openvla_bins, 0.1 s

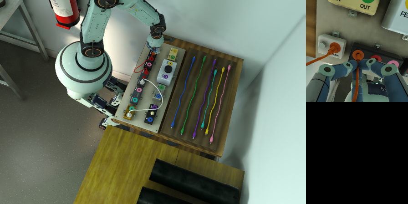R 6 -310 1616, -8 33 94, -55 77 -32, 0, tips 0 -8 146, 9 7 145, -5 3 145. Base. Camera 2196, 8 -42 -90

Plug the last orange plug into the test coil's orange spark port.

128 128 128 123 128 127 0 128 128 128 128 128 128 128 128 128 128 128 128
